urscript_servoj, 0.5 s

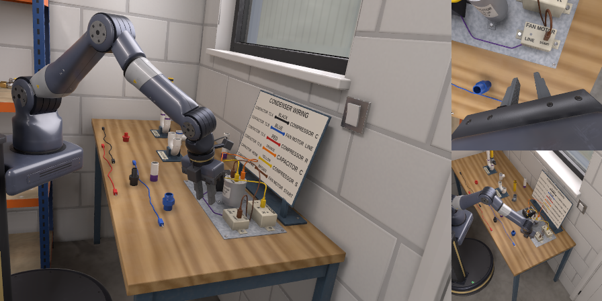R joints 96 59 58 18 61 -89, 61 -599 94, 26 -9 -96, -26 -96 1, 32. Torso joints 500. Base. Camera -786 -927 517, 90 31 -30, 36 -93 12
servoj([1.6704, 1.0272, 1.0166, 0.3159, 1.0578, -1.5557])
rq_move(181)
set_torso([0.500])
set_base([0.000, 0.000, 0.0000])

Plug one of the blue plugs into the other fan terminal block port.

servoj([1.5826, 0.9732, 1.1123, -0.0331, 1.0409, -1.7217])
rq_move(174)
set_base([0.000, 0.000, -0.0003])
